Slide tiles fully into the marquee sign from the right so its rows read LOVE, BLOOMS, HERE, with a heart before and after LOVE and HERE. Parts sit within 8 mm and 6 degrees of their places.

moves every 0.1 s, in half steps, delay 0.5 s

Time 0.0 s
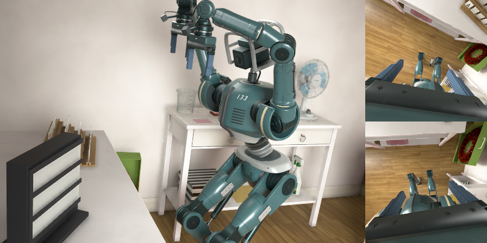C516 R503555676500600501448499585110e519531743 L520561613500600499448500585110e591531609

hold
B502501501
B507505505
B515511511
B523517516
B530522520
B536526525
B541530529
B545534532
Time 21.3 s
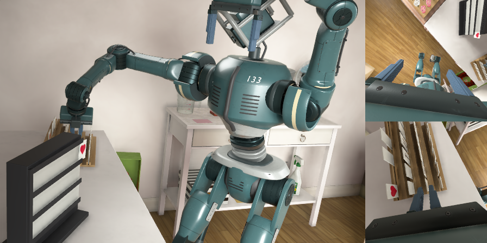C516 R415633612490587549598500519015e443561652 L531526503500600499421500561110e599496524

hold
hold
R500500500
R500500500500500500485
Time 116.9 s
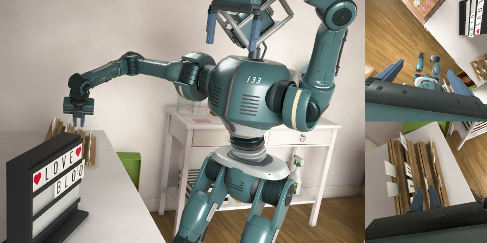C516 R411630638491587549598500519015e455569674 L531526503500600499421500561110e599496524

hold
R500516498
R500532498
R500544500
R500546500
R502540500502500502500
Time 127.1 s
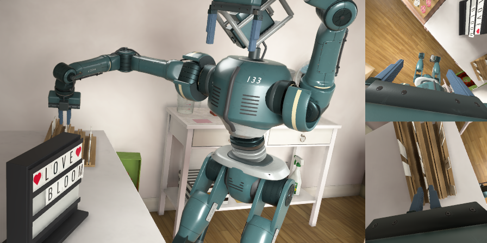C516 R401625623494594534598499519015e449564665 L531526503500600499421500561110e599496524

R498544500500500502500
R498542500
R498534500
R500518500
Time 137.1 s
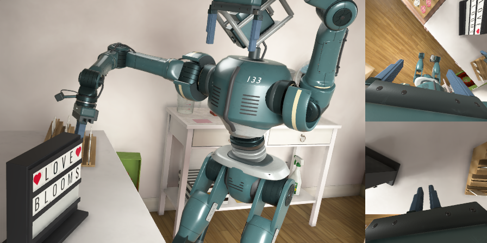C516 R425624571489598485464510593015e443559652 L531526503500600499421500561110e599496524

R443492591526588520500e500490498
R443490591525586524500
R443490595523582527500
R442492599522576531500
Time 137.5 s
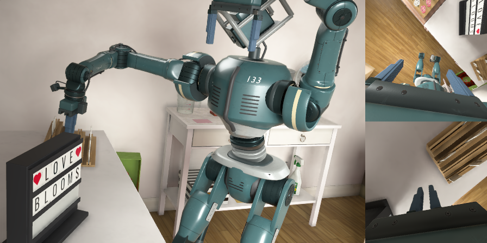C516 R413622591489599510529493596015e444560655 L531526503500600499421500561110e599496524

R443496595519560527500
R446500586513540520500
R457504565507520511500
R472508543503506504500
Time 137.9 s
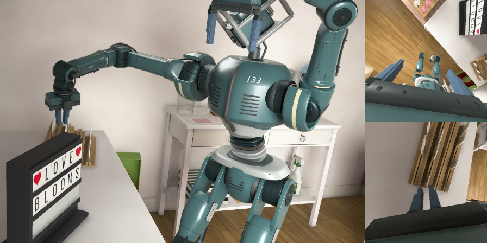C516 R401620610490593534581488557015e445559656 L531526503500600499421500561110e599496524

R485508520
R493508509
hold
R500502500
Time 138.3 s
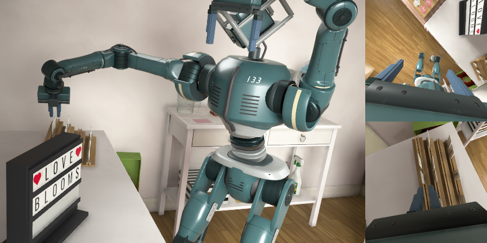C516 R389620630491587549598499520015e445561657 L531526503500600499421500561110e599496524

hold
hold
hold
R500516500
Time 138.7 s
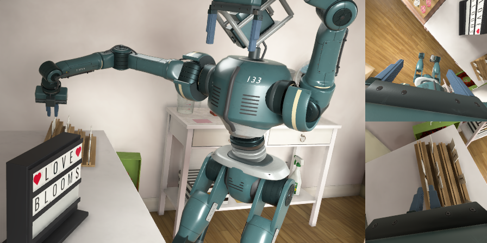C516 R386621634491586549598500519015e445561658 L531526503500600499421500561110e599496524

R500532500
R500542500
R500542500
R502540502
R502532500
R500518500
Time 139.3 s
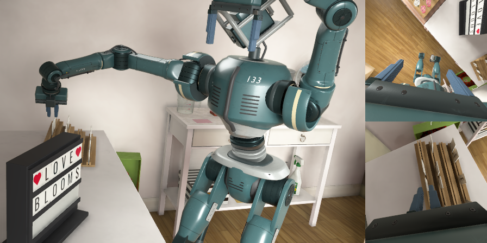C516 R386622634490586549598500520015e445562658 L531526503500600499421500561110e599496524

hold
hold
hold
R500500500498500500485
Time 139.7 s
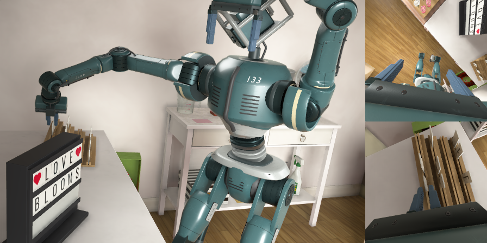C516 R386631634490586550598500520015e444563656 L531526503500600499421500561110e599496524

hold
hold
hold
R500492500
R500478500
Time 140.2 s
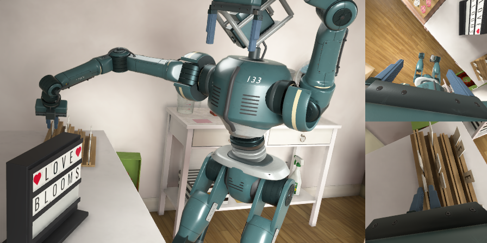C516 R386634634490586549598500520015e444563656 L531526503500600499421500561110e599496524

R502456498
R503434496
R517426476497490496500
R542436443490472487500
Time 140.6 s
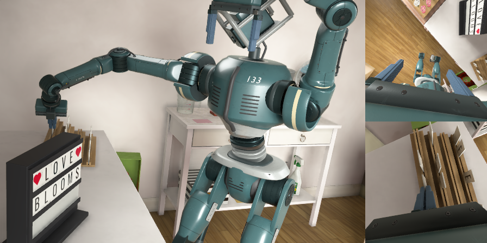C516 R386634634491587549598500520002e444564656 L531526503500600499421500561110e599496524

R560460417483452480500
R565490408477432475500
R565510406473418474500
R565516408471412476500
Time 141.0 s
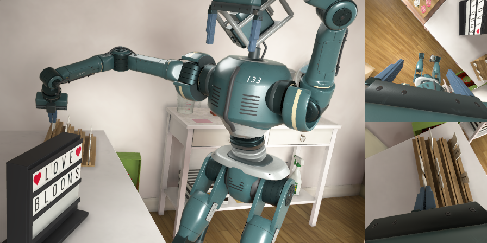C516 R386625634490587548598500520002e445563658 L531526503500600499421500561110e599496524

R563516408470410482500
R563518408471410490500
R563518408470408498500
R563520408471408504500
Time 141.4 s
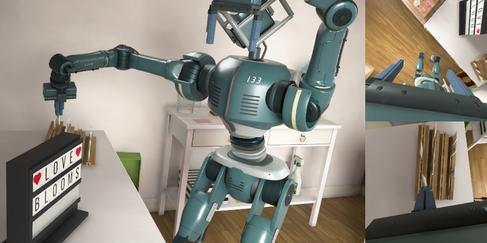C516 R397616618488593535585492551002e447562661 L531526503500600499421500561110e599496524

R561522409472410510500
R560526411474412517500
R558530411473412523500
R558534413472414531500
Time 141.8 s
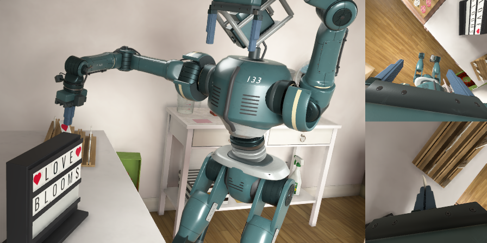C516 R411619599487599506536499593002e448564664 L531526503500600499421500561110e599496524

R556538415473416537500e494500487
R556544415474418543500e487498476
R552546412476428545500e476496452 Le502498500
R549548406478440541500e467500427
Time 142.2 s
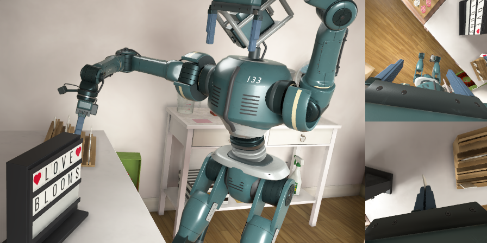C516 R424623580485596477470517594002e449565666 L531526503500600499421500561110e599496524

R539540406484456530500e465502413
R519528416492476517500
R503514434
R496504455
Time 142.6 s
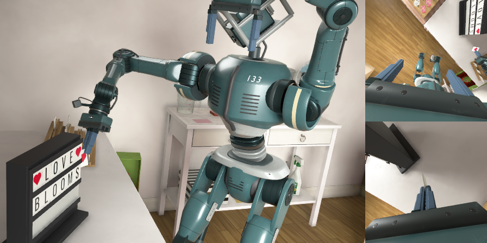C516 R436631562484585450417517554002e447565662 L531525503500600499421500561110e600495524

R494500471
R494500483
R497500492
R499500496
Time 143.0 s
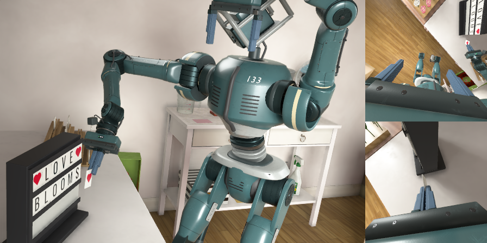C516 R444639543485575435403501523002e441566646 L531526503500600499421500561110e599496524

hold
hold
hold
hold
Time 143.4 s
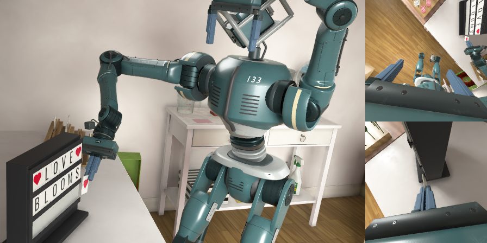C516 R443640536485575435403500522002e439566638 L531526503500600499421500561110e599495524

R499498492
R498498486
R496498487
R495500493
R494504497
R496508497
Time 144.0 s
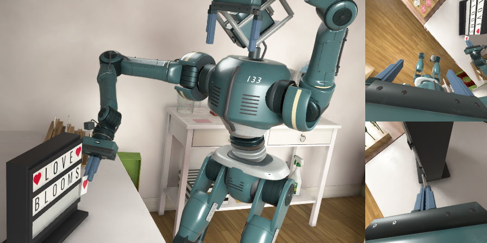C516 R443640535485575435403500522002e439566637 L531526503500600499421500561110e599495524

R497508496504500501500
R497504492512502498500
R496496487521502497500
R494494483525500495500
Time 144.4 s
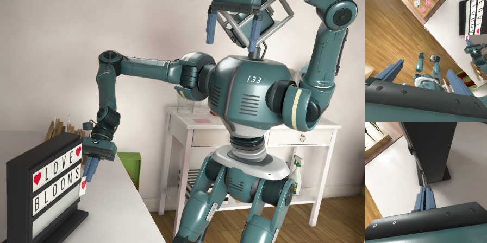C516 R442639533485575435403500522002e439565635 L531526503500600499421500561110e599495524

R495494479521500495500e500482454
R495496477517500496500e501494462 Le500502498
R496498481
R500498486
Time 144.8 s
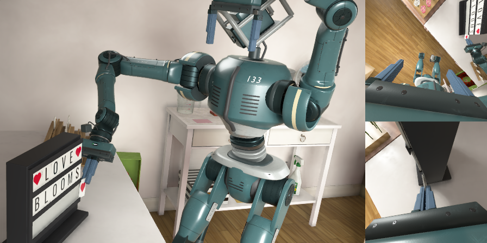C516 R442640532486577438403500522002e439564632 L531526503500600499421500561110e599495524

hold
hold
R500500500
hold
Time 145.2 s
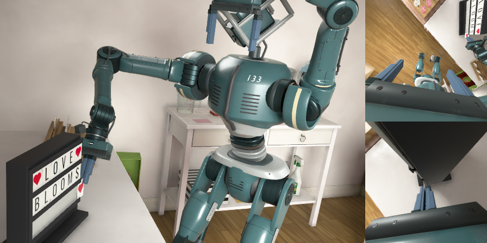C516 R441639528489586450403500522002e439560623 L531526503500600499421500561110e600495524

R500500500500500500513
hold
hold
hold
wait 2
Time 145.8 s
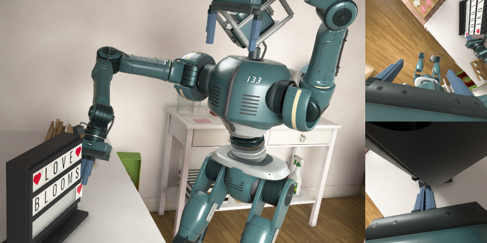C516 R441639526489586451403500522002e439560621 L531526503500600499421500561110e599496524

R500500502
R505496521
R508492543500502498500
R506490575499508496500
R501490601497520490500
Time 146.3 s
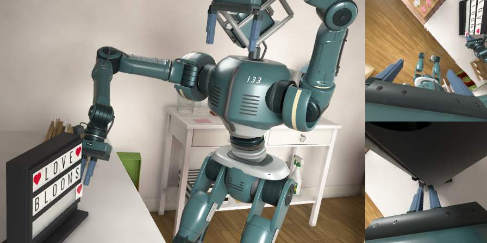C516 R441639526489586451403500522015e439560621 L531526503500600499421500561110e599496524

R490494618496544473500
R482498619491566458500
R480498606491580450500
R482500592491586446500
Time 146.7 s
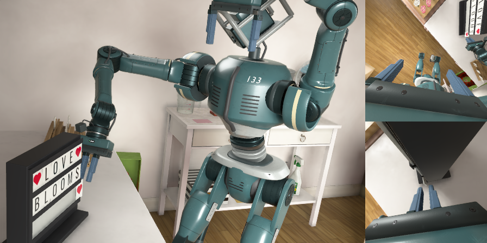C516 R442638532489587451403501523015e439560625 L531526503500600499421500561110e599496524

R485500579491586446500
R486500575491586448500
R486498575493586447500
R486500575493586447500e552522562
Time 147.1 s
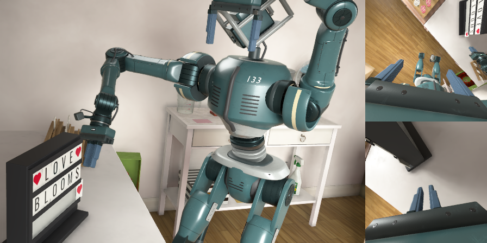C516 R439637556490587451420522556015e442563651 L531526503500600499421500561110e599496524

R484498575493588447500e553524558
R486498573495588447500e553522554
R486500575497588447500e552518547
R486500573497586447500e553520543
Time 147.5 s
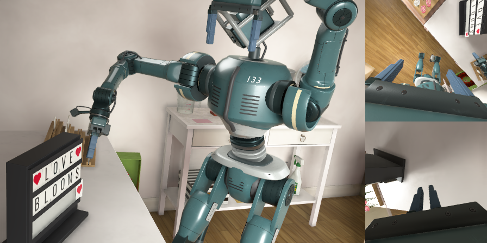C516 R436636573493587451482547586015e452568670 L531526503500600499421500561110e599496524

R486498575495586447500e553520537
R486498573497586447500e548510533
R486500575499588447500e545506528
R486500575499588447500e541504524
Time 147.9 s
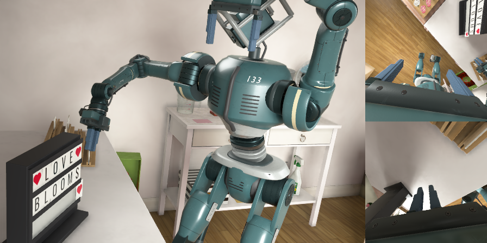C516 R433636589495587451554543572015e463572683 L531526503500600499421500561110e599496524

R486498573499588447500e540504521
R486498573499586447500e534502517
R486498575501588448500e530500514
R486498575501586448500e523492511
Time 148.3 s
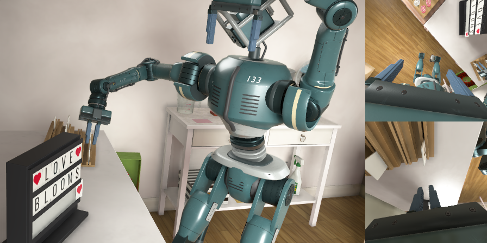C516 R430635605498587451597513520015e474576691 L531526503500600499421500561110e599496524

R486500573501586448500e517490508
R484498573503588446500e515486508
R486498575503588446500e509486505
R486498575505586448500e509486505
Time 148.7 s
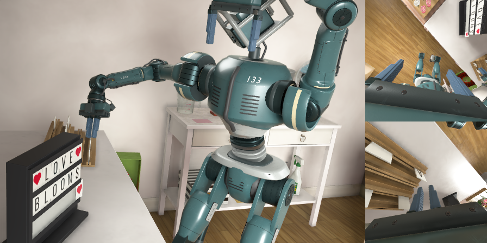C516 R427635621501587451587475458015e483577695 L531526503500600499421500561110e599496524

R486500575505586446500
R486498573505588446500
R486498575505588446500e494482499
R484498577507588448500e494484499
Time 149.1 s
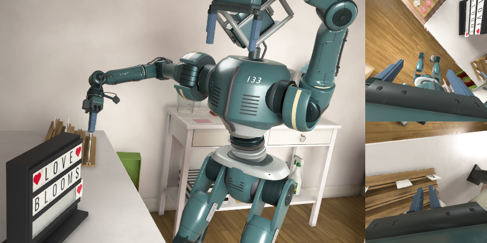C516 R424634636503587451530452418015e487575698 L531526503500600499421500561110e599496524

R483500584507586448500e486480496
R481500596507582448500e479484489
R480502606506568456500e472492486
R480506606506552469500
